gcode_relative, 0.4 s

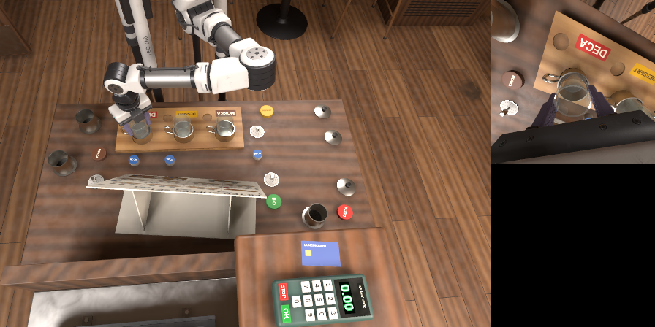R 429 -306 83, 1 0 -100, -21 98 0, 57. Base. Camera 1060 -339 973, -36 28 -89, 49 87 7

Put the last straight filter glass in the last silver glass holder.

G91 G1 X0.0 Y0.1 Z-0.9 A0.0 B0.0 C0.0 S68.8
